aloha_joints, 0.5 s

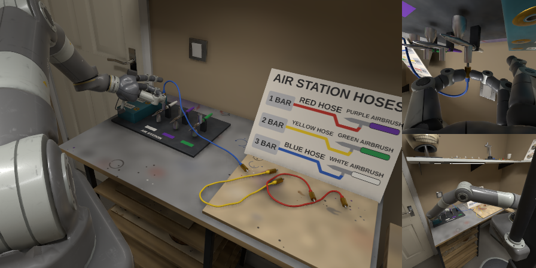R joints -76 70 -17 65 -85 71 18, 584 566 1019, 90 -22 -37, 24 97 -1, 6, tips 0 -18 159, 30 91 178, 0 11 162, -30 90 178. Torso joints 875. Camera 82 -305 1498, 52 65 -55, 79 -61 3
[-1.320, 1.221, -0.294, 1.140, -1.484, 1.235, 0.307, 0.04, 0.000, -0.018, 0.159, 0.030, 0.091, 0.178, 0.000, 0.011, 0.162, -0.030, 0.090, 0.178, 0.875]

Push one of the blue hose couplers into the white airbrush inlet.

[-1.321, 1.227, -0.292, 1.141, -1.483, 1.232, 0.312, 0.00, 0.000, -0.004, 0.149, 0.030, 0.093, 0.177, 0.000, -0.011, 0.148, -0.030, 0.094, 0.177, 0.875]
